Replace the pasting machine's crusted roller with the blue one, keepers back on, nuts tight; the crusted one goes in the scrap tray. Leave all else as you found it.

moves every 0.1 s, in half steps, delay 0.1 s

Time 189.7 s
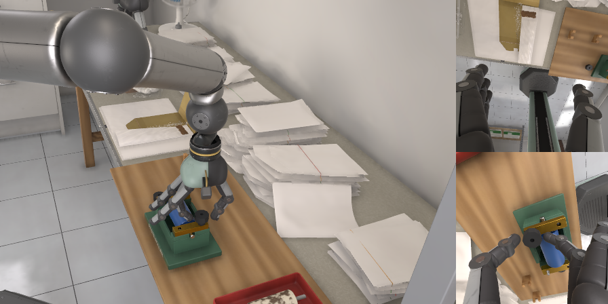C532 R500659436500600500403500476035t500472645i523599632m500526646r477598633e469552379 L450607546500600500546501411126t500576645i523426647m500426647r477426647e381514569

R496498501500390500500r500504496
R496498501501390502500e502508499
R498496501501388502500
R498498499500388500500
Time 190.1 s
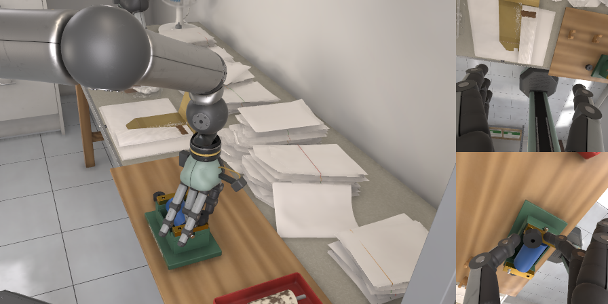C532 R500659437500600500454500411035t500472645i523599632m500526646r477598633e469552379 L450607546500600500546501411126t500576645i523426647m500426647r477426647e381515569

R496498501502388499500t500502500i500504497m500499501e501502502
R496498501502388501500t500505500m500496501
R498498499501392502500t500505500m500495500
R498496501500402500500t500505500m500494500
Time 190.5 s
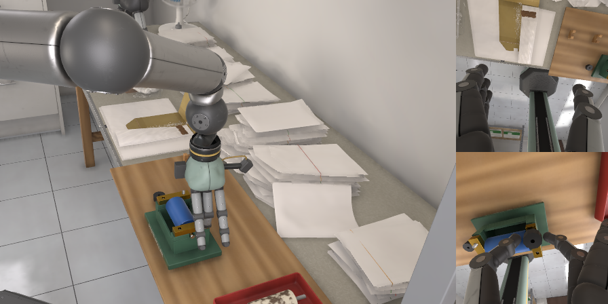C532 R500659437500600500535500406033t500474645i523601631m500525647r477598633e469552379 L450607546499600500546501411126t500576645i523426647m500426647r477426647e381515569

R498498501500420500500t500501500m500498500
R498498501500456500500t500504499i500499501m500493498r500504497
R498498501500484500500t500508497i500496504m500487495r500501499
Rt500511496i500494505m500483493r500497503
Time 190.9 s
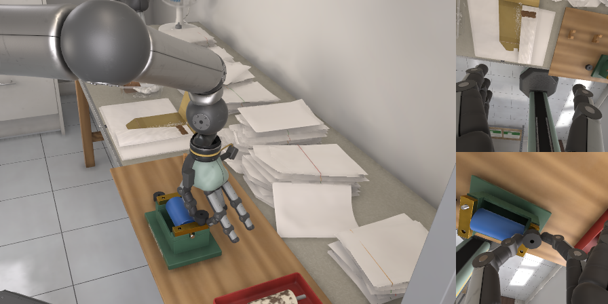C532 R500659437500600500581500441026t500477645i523602629m500521647r477598633e469550380 L450607546500600500546501411126t500576645i523426647m500426647r477426647e381514569

Ri500493505r500494505
R498496501500506500500t500514495i500494505m500479492r500494505
R498496501500534500500t500523490i500493505m500467483r500494504
R498496501499566498500t500529486i500493504m500458475
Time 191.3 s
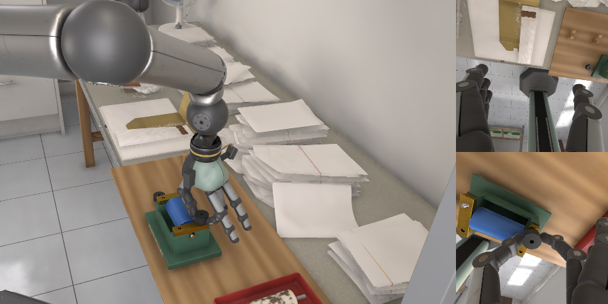C532 R500659437500600500581500441023t500479644i523595635m500520646r477595636e469550380 L450607546499600500546501411126t500576645i523426647m500426647r477426647e381514569

R496496501499592498500t500529485i500494504m500458474r500497502
R496496501499608498500t500529485i500493504r500494503
R498496501499616498500i500493504r500494504e502512499
R498496501499618498500m500458474r500494503
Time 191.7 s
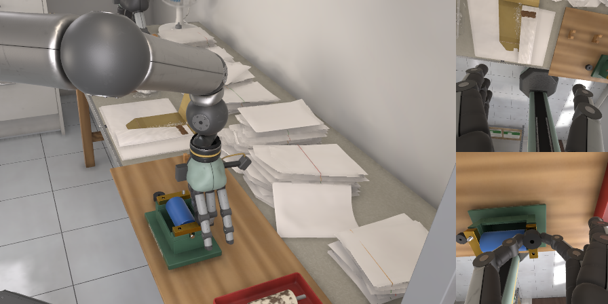C532 R500659436500600500529500404021t500480644i523587641m500519646r477589640e469554379 L450607546499600500546501411126t500576645i523426647m500426647r477426647e381514569

R497496503499616498500i500496502r500495503
R497496503500614500500i500496502
R497496503500616500500
R497496503499616498500e502508506
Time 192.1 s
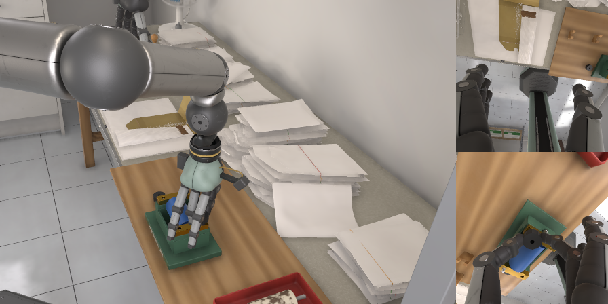C532 R500660436500600500444500417021t500480644i523581644m500519646r477582644e469557377 L450607546499600500546501411126t500576645i523426647m500426647r477426647e381514569

R497496503499616498500
R497496503499612498500
R497496503500602500500
R497496503500586500500e502506506
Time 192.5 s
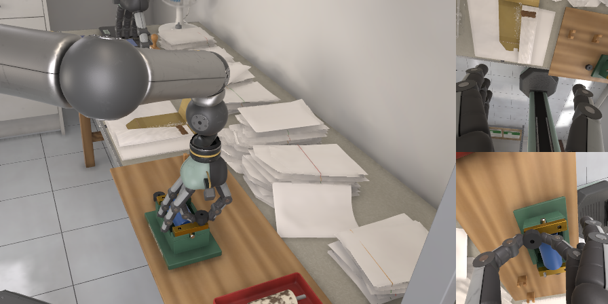C532 R500660436500600500400500498021t500480644i523579645m500519646r477581644e468560376 L450607546499600500546501411126t500576645i523426647m500426647r477426647e381514569

R499496502499580498500e503490510
R497496503499578498500
R497496503499578498500
R499496502500578500500
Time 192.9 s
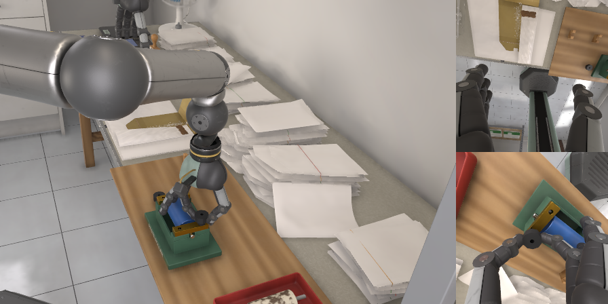C532 R500660436500600500414500551021t500480644i523579645m500518646r477581644e469560377 L450607546499600500546501411126t500576645i523426647m500426647r477426647e380515569

R496496501500580500500e502498506
R496496501499576498500e503484510
R496496501499558498500
R496496501500540500500
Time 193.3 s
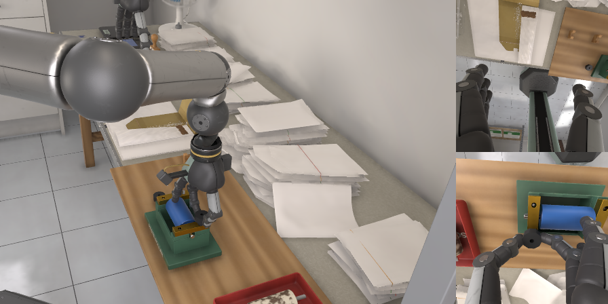C532 R500660436500600500455500589021t500480644i523579645m500519646r477581644e469559377 L450607546499600500546501411126t500576645i523426647m500426647r477426647e380515569

R496496501500530500500
R496498501500490500500
hold
hold
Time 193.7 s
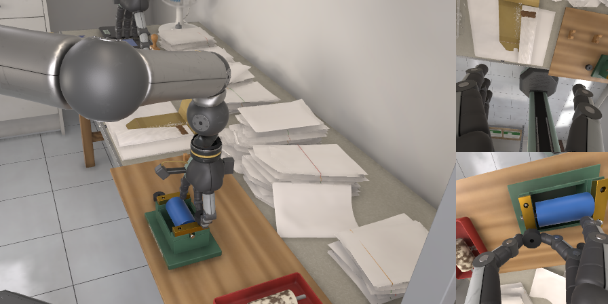C532 R500660436500600501467499594021t500480644i523579645m500519646r477581644e468559377 L450607546499600500546501411126t500576645i523426647m500426647r477426647e380515569

hold
hold
R496498501499500498500t500517494m500474489
R496500501t500502500m500497500
Rt500499500m500500501
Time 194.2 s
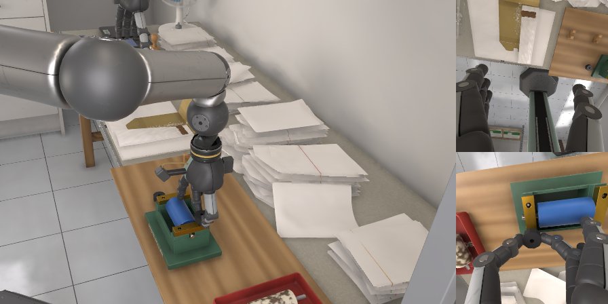C532 R500660436500600501464500593021t500480644i523579645m500519646r477581644e468559376 L450607546499600500546501411126t500576645i523426647m500426647r477426647e381515569

Rm500501500
Rt500500499
R498498501t500500499m500501499
R498490501t500497499m500504499
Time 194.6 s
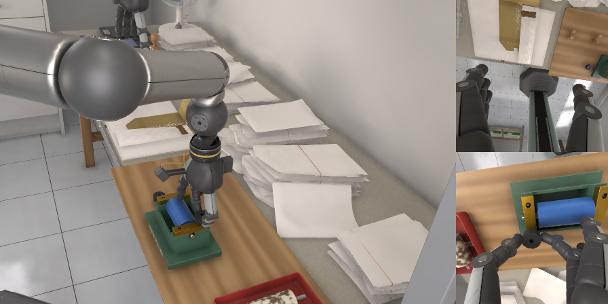C532 R500660437500600500464500593026t500477644i523579645m500521647r477581644e468560376 L450607546499600500546501411126t500576645i523426647m500426647r477426647e381515569

R498478501t500491500i500511494m500510500r500510494
R496468501498498499500t500490501i500514492r500515490
R493462504498494501500t500497501i500514492m500502501r500515490e502476506
R486472516500486500500t500499501i500512492m500500501r500511492e504474514
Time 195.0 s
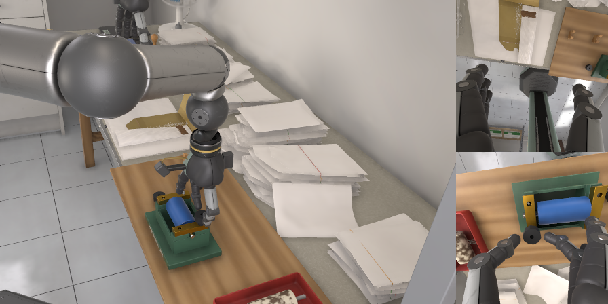C532 R500656436501600500464500593039t500471644i523587641m500528646r477589640e468558376 L450607546499600500546501411126t500576645i523426647m500426647r477426647e381515569

R479486529500476500500i500509493m500499500r500508494
R468494544498458501500i500506495
R460496559500440500500
R452498569500422500500i500504496r500503497
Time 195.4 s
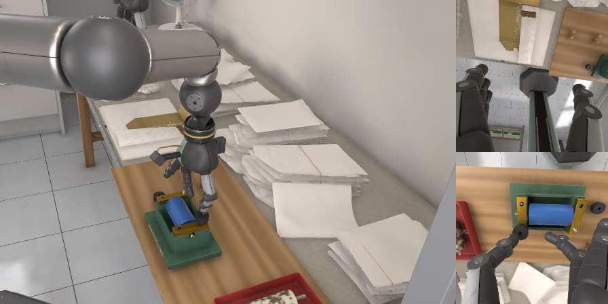C532 R496652443500600500446501584040t500470645i523599633m500528647r477600631e469554380 L450607546499600500546501411126t500576645i523426647m500426647r477426647e381514569

R449498572500410500500e515486564
R446498577501402502500e515484571
R449498572499406502500r500503497e513486569
R452500567500414500500i500502498e509488570
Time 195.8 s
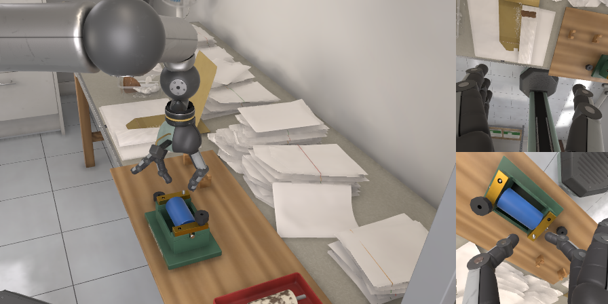C532 R485652459500600500406500533040t500470645i523599632m500528646r477600631e473551393 L450607546499600500546501411126t500576645i523426647m500426647r477426647e381515569

R457502562500426500500
R462508552500440500500
R468520542501454502500
R480538526501470502500i500503498
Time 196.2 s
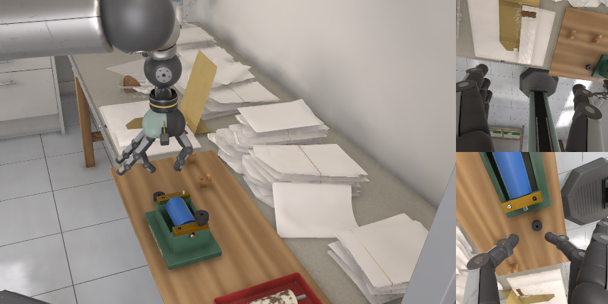C532 R476653472501600499403501477040t500470645i523598633m500528646r477600631e474549407 L450607546500600500546501411126t500576645i523426647m500426647r477426647e381514569

R491552513500482500500
R495560504i500504496
R498558499
R498542499
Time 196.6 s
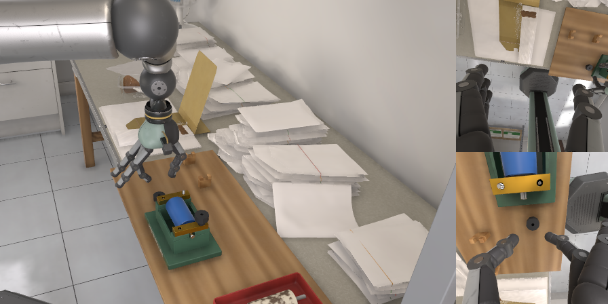C532 R473666476500600499408500461040t500470645i523601631m500528646r477600631e475558414 L450607546500600500546501411126t500576645i523426647m500426647r477426647e381514569

R498526499
R499510498
R499502498
hold
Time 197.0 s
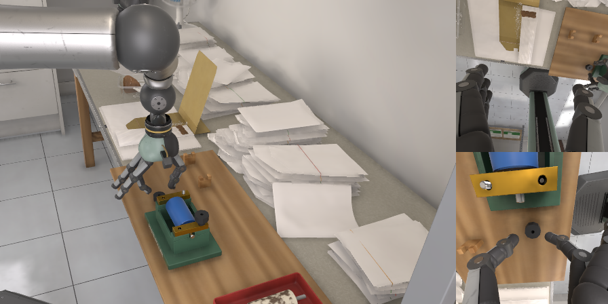C532 R473671476500600499408500461040t500470645i523602629m500528646r477600631e475560414 L450607546500600500546500411126t500576645i523426647m500426647r477426647e381514569

hold
hold
hold
R498500499
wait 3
R498504499
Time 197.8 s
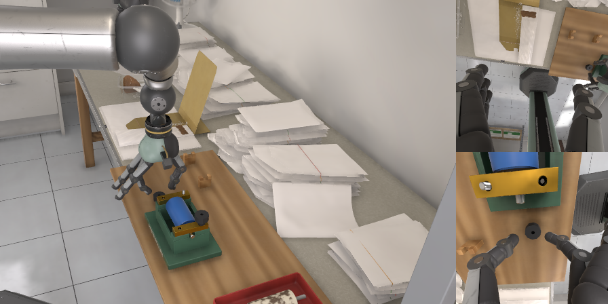C532 R474671476500600499408500461040t500470645i523602629m500528646r477600631e475560414 L450607546500600500546500411126t500576645i523426647m500426647r477426647e381514569

R497510497t500502500m500498500r500502498
R497520497t500501500m500499500
R498526499t500505499i500498502m500494499r500501499e501512510
R498522501t500502500i500501500m500499500r500503497
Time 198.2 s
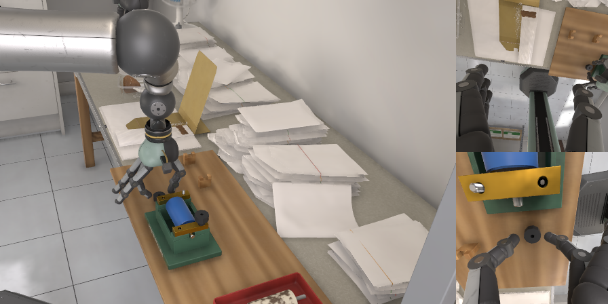C532 R473676476500600499408500461037t500471645i523602629m500526646r477599632e475562415 L450607546500600500546501411126t500576645i523426647m500426647r477426647e381515569

R498512501t500504500m500496500
R498506501t500504500m500496500
Rt500505500m500496500
R498498499t500505500m500496500
